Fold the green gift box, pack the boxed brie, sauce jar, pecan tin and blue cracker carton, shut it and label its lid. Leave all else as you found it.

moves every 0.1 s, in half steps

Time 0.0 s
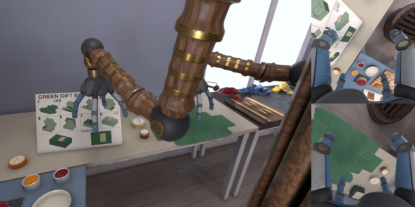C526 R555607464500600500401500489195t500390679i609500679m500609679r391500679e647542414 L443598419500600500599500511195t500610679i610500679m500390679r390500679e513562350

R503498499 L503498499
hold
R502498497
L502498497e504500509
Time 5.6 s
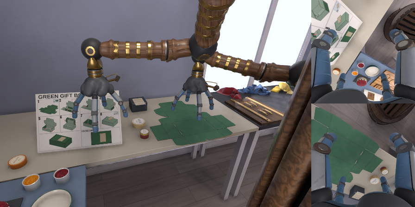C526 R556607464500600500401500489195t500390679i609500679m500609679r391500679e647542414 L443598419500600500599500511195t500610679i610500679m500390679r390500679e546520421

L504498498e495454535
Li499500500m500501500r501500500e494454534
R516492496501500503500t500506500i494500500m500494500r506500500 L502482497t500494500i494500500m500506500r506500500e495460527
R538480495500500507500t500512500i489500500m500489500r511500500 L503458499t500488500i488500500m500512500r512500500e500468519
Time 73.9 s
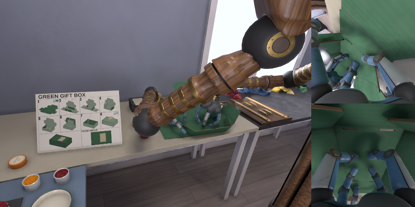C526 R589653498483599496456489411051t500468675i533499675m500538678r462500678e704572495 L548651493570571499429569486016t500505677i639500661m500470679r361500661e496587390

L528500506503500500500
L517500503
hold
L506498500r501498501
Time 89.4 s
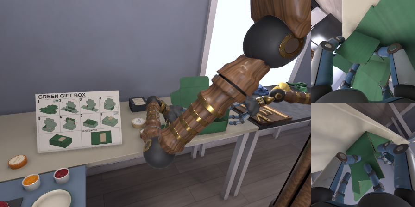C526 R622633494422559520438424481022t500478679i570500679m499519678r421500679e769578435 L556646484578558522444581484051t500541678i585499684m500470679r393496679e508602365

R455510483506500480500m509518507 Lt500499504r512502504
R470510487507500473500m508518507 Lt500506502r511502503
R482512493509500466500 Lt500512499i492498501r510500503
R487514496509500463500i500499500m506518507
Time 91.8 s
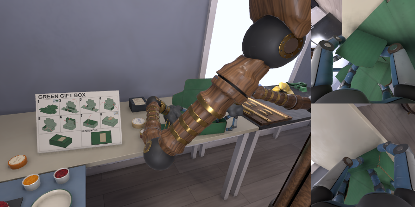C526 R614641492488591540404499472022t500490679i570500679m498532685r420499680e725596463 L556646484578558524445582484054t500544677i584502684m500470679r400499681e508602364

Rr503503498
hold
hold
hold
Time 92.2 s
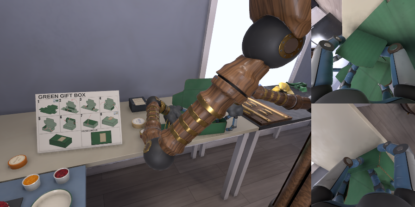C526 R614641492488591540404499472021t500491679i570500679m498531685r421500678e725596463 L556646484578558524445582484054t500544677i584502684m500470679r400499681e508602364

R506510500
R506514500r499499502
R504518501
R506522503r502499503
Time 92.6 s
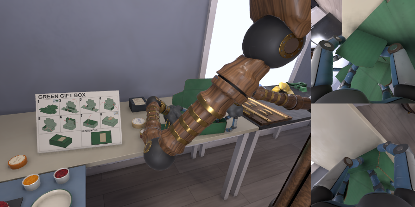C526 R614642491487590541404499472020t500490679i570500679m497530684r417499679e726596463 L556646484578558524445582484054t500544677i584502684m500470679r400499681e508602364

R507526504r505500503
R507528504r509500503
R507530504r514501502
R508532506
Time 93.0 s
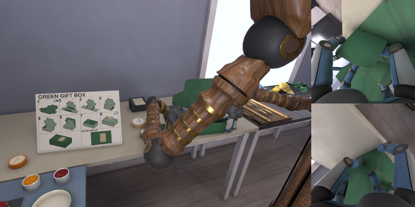C526 R614643491486589544404499472020t500490679i570500679m496530684r414499679e727596463 L556646484578558524445582484054t500544677i584502684m500470679r400499681e508602364

R508536506
R507538507
R507536507482498490500r510501500
R508536509473498487500r514502501
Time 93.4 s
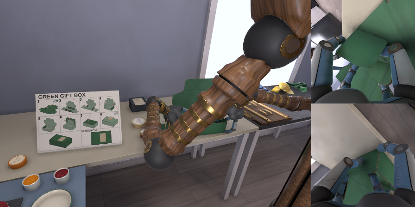C526 R614644491485588544404498471020t500490679i570500679m495530684r411499677e728595463 L556646484578558524445582484054t500544677i584501684m500470679r400499681e508602364

R507534510468500484500r519503501
R507530513465500484500r518503502
R507532510463498486500r517502502
R506534508466498486500r514501503
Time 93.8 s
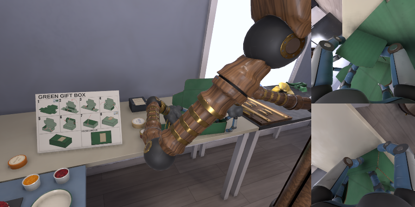C526 R614643491487592537404498472021t500490679i570500679m497531685r410501674e726596463 L557646484578558524445582484054t500544677i584501684m500470679r400499681e508602364

R506536508469498486500
hold
hold
R507530507482498490500
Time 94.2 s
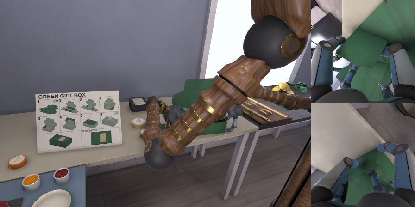C526 R614643491488592537404498472020t500490679i570500679m498530685r410501674e725596463 L557646484578557524445582484054t500544677i584501684m500470679r400499681e508602364

R506522506490498493500
R506512503494500494500
R506504500497500494500r507499504
R506502500496498496500r507498504e494502500
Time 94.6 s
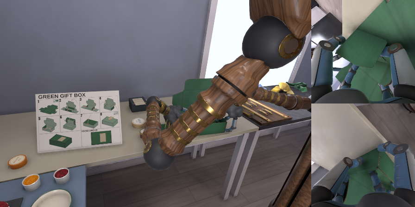C526 R614643492487590542404499472020t500490679i570500679m500530685r415500678e726596464 L557646484578558523445582484054t500544677i584501684m500470679r400499681e508602364

Rr507497504
Rr510498504
Rr514499503
R506508500496500496500r518499501
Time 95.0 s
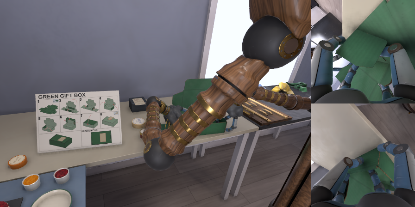C526 R614642492487590541404499471021t500490679i570500679m500531685r416499681e726596463 L557646484578558524445582484054t500544677i584501684m500470679r400499681e508602364

Rm500495497r503501498
Rm500485495r500501498
Rr500501497
Rr504501499
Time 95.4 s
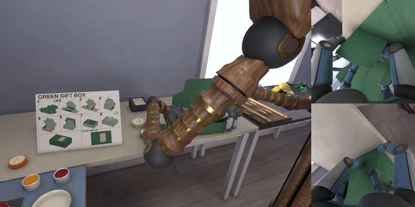C526 R614642492488590541404500472019t500490679i570500679m499529685r414500678e726596463 L557646484578558524445582484054t500544677i584501684m500470679r400499681e508602364

Rr509502499
Rr515502500
Rr518502501
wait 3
R507512499
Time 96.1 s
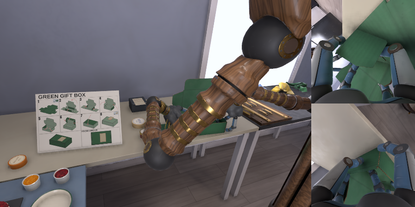C526 R614642492487590541404499472019t500490679i570500679m501529685r417500678e726596463 L557646484578558524445582484054t500544677i584501684m500470679r400499681e508602364

R507516499
R507518499r505499501
R507522499r508499502
R507526501r512499503
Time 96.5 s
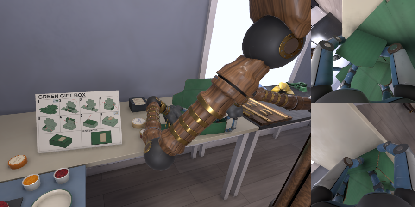C526 R614643491487590542404499472017t500490679i570500679m499527684r414499678e726596463 L557646484578558524445582484054t500544677i584501684m500470679r400499681e508602364

R508528503r512500503
R510530504r513501503
R508532506r516501502
R508536506
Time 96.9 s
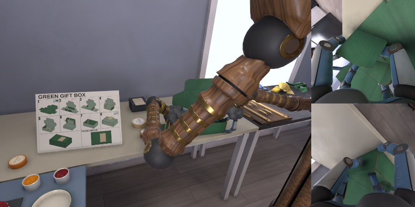C526 R614644491485588545404499471015t500490679i570500679m497525683r412499678e727596462 L557646484578557524445582484054t500544677i584501684m500470679r400499681e508602364

R510538507
R508534509479500490500
R507530510470500487500r513498502
R507528510466500486500m501494498r516494502
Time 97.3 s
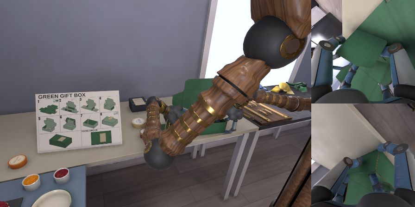C526 R614645491486589543404499471010t500490679i570500679m499520682r410503676e727596462 L557646484578558524445582484054t500544677i584501684m500470679r400499681e508602364

R506526511465500484500m500492497r516492502
R506526511465500484500m500491497r514489503
R508530511466500486500m500491496r511488503
Rm500491496r507488504
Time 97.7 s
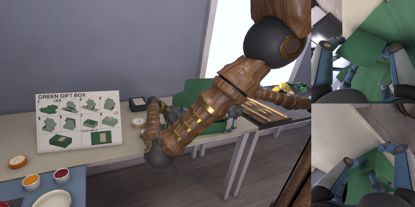C526 R614643491488592536405499470007t500490679i570500679m499517681r410500674e725596464 L557646484578557524445582484054t500544677i584501684m500470679r400499681e508602364

hold
hold
R510534513
Rt500500499r515506504
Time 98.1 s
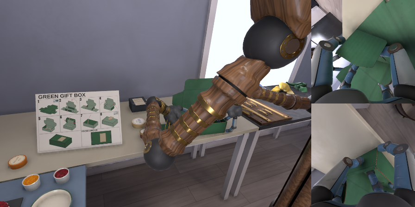C526 R614644491488593535405499470006t500490680i570500679m499516681r404496675e724596464 L557646484578557524445582484054t500544677i584501684m500470679r400499681e508602364

R511530511476504490500
R510524510484504493500t500501498
R508516506492502494500t500500499
R508506503499500496500r514504503
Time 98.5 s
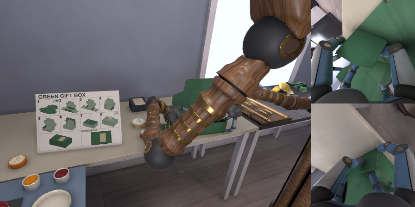C526 R614644492488592537404499472007t500491678i570500679m501517681r406500676e725596463 L557646484578557524445582484054t500544677i584501684m500470679r400499681e508602364

R508498500503500497500t500499501r513504502
R507498499500500497500
R506500500t500500501
R506500500497498497500m499489495r506502501
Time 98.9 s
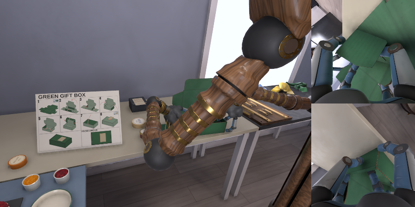C526 R614643492488591540404500472010t500490679i570500679m501519682r414502678e726596464 L557646484578557524445582484054t500544677i584501684m500470679r400499681e508602364

Rr507503501
Rr508504501
Rm498490496r512505501
Rm498482491
Rr512504501
Rm498481490r512504501
R504504499
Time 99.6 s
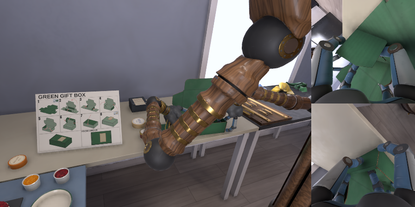C526 R614643492488591540404499472009t500490679i570500679m502519683r416504679e726596464 L557646484578557524445582484054t500544677i584501684m500470679r400499681e508602364

Rr512505501
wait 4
R504508499
R504512499
R504516499
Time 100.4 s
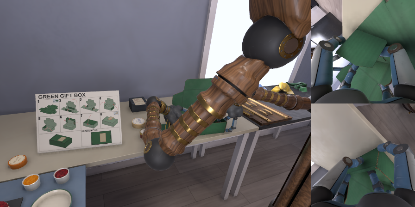C526 R614643492487590541404499473009t500490679i570500679m502518682r416504679e726596463 L557646484578557524445582484054t500544677i584501684m500470679r400499681e508602364

R506520500
R506522500r514506501
R507526501
R507528501
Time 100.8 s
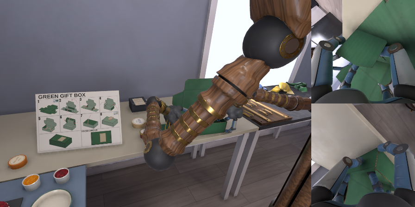C526 R614644491486589543404498473007t500490679i570500679m500517681r414503678e727596463 L557646484578557524445582484054t500544677i584501684m500470679r400499681e508602364

R508532503
R507534504
R508536506
R508534506483496489500
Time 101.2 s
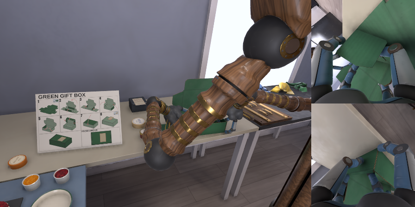C526 R614645491485588545404498473006t500490679i570500679m498516680r411503678e728596462 L557646484578557524445582484054t500544677i584501684m500470679r400499681e508602364

R508532509475496486500
R507530510469496486500
R508528511465496484500e470510507
R507528510466496483500
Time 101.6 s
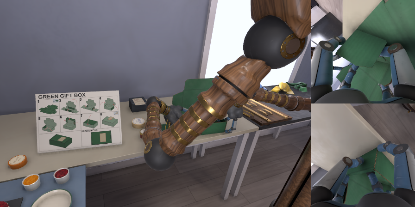C526 R614644491487591540404498473008t500490679i570500679m498517681r410504676e726596462 L557646484578557524445582484054t500544677i583500684m500470679r400499681e508602364

R506530508466496483500
R506532508468496484500
hold
hold
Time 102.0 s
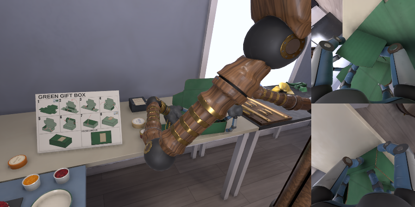C526 R614643492487592536404497473008t500490679i570500679m500517682r411505676e725597462 L557646484578557524445582484054t500544677i583500684m500470679r400499681e508602364

Rt500490500m500507500
Rt500489500m500508501
Rt500489500m500508501
Rt500495500m500508500
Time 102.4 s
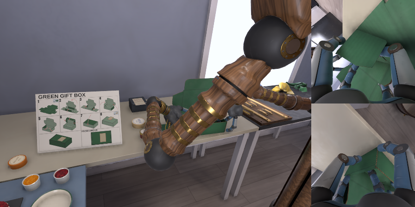C526 R615643492488593536404498473025t500480679i570500679m500524682r411506676e725597463 L557646484578557524445582484054t500544677i583500684m500470679r400499681e508602364

Rm500503499
Rm500498497
Rm500495497
hold
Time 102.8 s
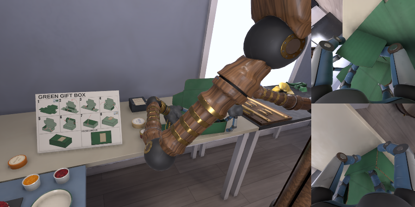C526 R615643492488593536404498473027t500478679i570500679m500525680r411507676e725597463 L557646484578557524445582484054t500544677i583500684m500470679r400499681e508602364

hold
R500534503477496489500
R497530500480498489500
R496524496486500489500
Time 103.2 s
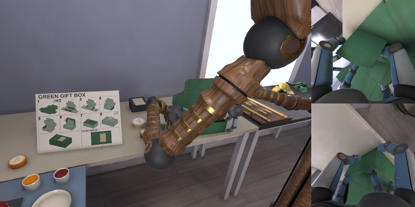C526 R615643492488592537404498473025t500478679i570500679m500523679r411506676e725597463 L557646484578557524445582484054t500544677i583500684m500470679r400499681e508602364

R494518491489500491500
R493512490493498493500r518504503
R493506487494498494500r517505502 Lt500501502
R493500484496498496500r516506501 Lt500501504
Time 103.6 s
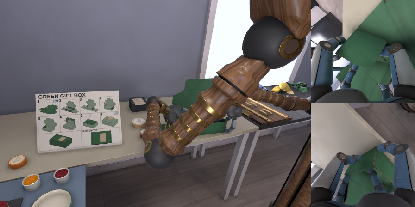C526 R613643491489591540403499476025t500478679i570500679m500523679r412505679e723598463 L557646484578558523445582484054t500543677i583500684m500470679r400498681e508602364

R494498486497498497500r515506501
R497502489 Lt500505505r502501501
Rm501498500r507503501 Lt500510504i492502501
Rm502498500 Lt500514503
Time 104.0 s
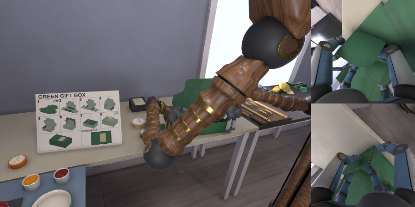C526 R612643489490591540403500476025t500478679i570500679m499523679r427510680e721598463 L556646484578558523445582484050t500540680i583499684m500470679r400498681e508602364

Rm503497500
hold
Rm504497499
R504502499m503498498
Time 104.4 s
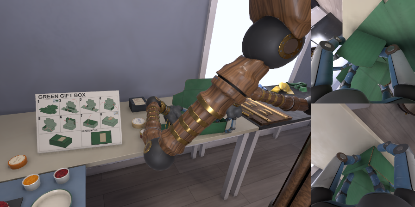C526 R612643489490591539403500475024t500478679i570500679m500522680r429511680e721598463 L557646484579557523445582484052t500541679i583500684m500470679r400499681e508602364

R506502500m503499497
R506502500m501501498
Rm500500498
Rm498498499
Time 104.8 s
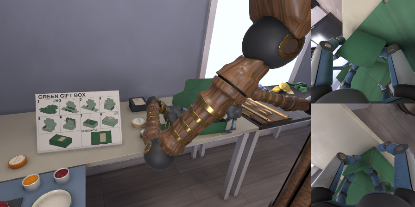C526 R613643489490591539403500475027t500478679i570500679m501524678r429511680e722598463 L557646484579557523445582484051t500541679i583500684m500470679r400499681e508602364

Rm497496500
Rm497495500
R501498499m497493500
R501492499
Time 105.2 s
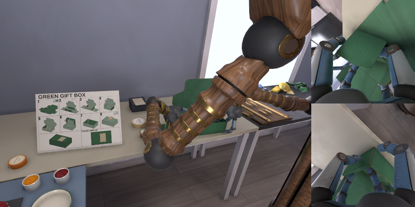C526 R613643489490592539403500475025t500478679i570500679m499522679r429511680e722598463 L557646484579557523445582484051t500541679i583500684m500470679r400499681e508602364

R501488501
R503486500
R501490499
R501502499
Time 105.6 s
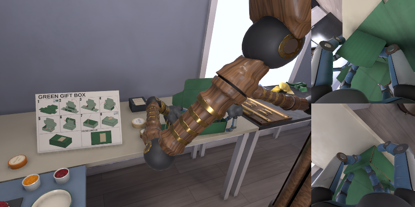C526 R613640489490592539403500475023t500478679i570500679m497520680r429511680e722598463 L557646484579557523445582484051t500541679i583500684m500470679r400499681e508602364

R501512499
R503510500m504503499
Rm507508500
Rm510508500
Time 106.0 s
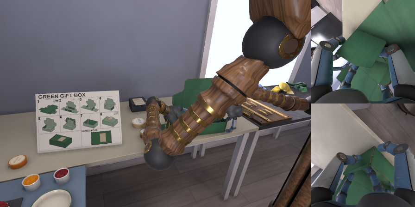C526 R613642489490591539403500475025t500478679i570500679m500522679r429511680e722598463 L557646484579557523445582484051t500541679i583500684m500470679r400499681e508602364

Rm509508500
Rm505503500
Rm498498500
Rm491491500
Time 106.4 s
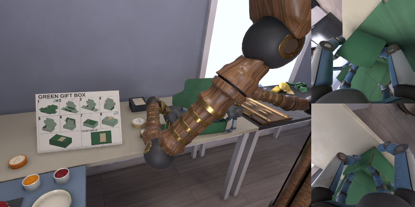C526 R613642489490591539403500475031t500478679i570500679m506528679r429511680e722598463 L557646484579557523445582484051t500541679i583500684m500470679r400499681e508602364

R499498499m487492500
Rm487492500
Rm489490497
Rm496490496
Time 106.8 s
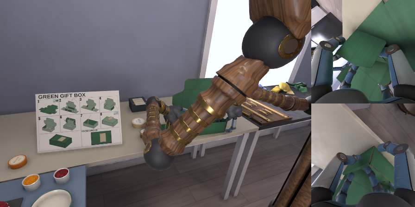C526 R613642489490592539403500475024t500478679i570500679m492522680r429511680e722598463 L557646484579557523445582484051t500541679i583500684m500470679r400499681e508602364

Rm505492495
Rm513498498
Rm513504499
hold
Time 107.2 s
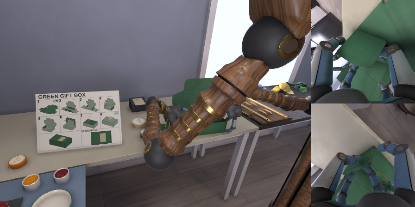C526 R613642489490591539403500475023t500478679i570500679m500520678r429511680e722598463 L557646484579557523445582484051t500541679i583500684m500470679r399499681e508602364

hold
R501494499m496500501
R501488499m493499501
R501490499m491497501
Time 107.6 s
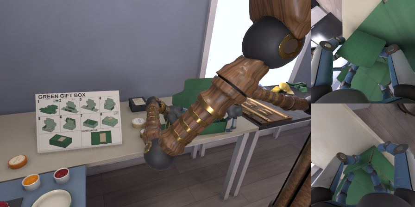C526 R613641489490592539403500475027t500478679i570500679m500524680r429511680e722598463 L557646484579557523445582484051t500541679i583500684m500470679r399499681e508602364

Rm493495500
Rm498494498
Rm504493497
Rm509496496
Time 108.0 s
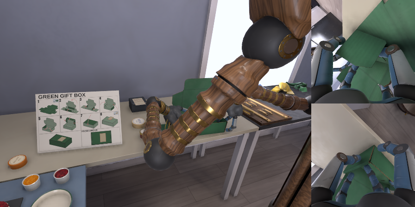C526 R613640489490592539403500475024t500478679i570500679m495522680r429511680e722598464 L557646484579557523445582484051t500541679i583500684m500470679r399499681e508602364

Rm513499497
Rm505502499r490500500
Rm502504501r483500499
Rm497504502r481500499 Lt500504500
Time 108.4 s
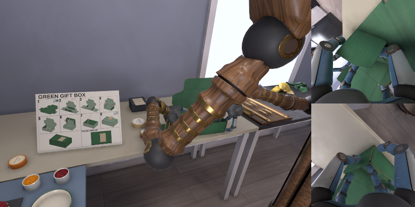C526 R613640489490592539403500475025t500478679i570500679m503523678r423510681e722598464 L557646484579557523445582484051t500541679i583500684m500470679r399499681e508602364

Rm495503502r482500497 Lt500507499
Rm493501502r490501498 Lt500510498
Rm494498501r502501500 Lt500513499
Lt500514501
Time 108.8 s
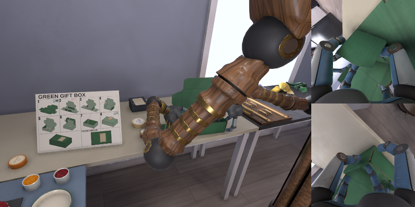C526 R613640489490592539403500475028t500478679i570500679m496526681r409510679e722598464 L557646484578558523445582484054t500544676i583501684m500470679r398500680e508602364

Lt500514503
hold
hold
R500502500503512500500
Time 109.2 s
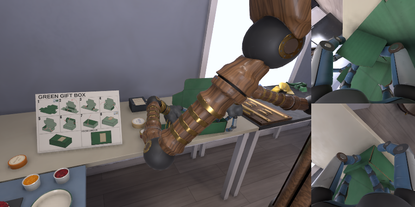C526 R613640489490591539403500475028t500478679i570500679m495525681r413510680e722598464 L557646484578558523445582484055t500545676i583501684m500470679r398500681e508602364

R499504499503520500500
R499508499500514500500m509497497r504501500
R501510499m513498497r506501501
R501508499m513500497r508501501
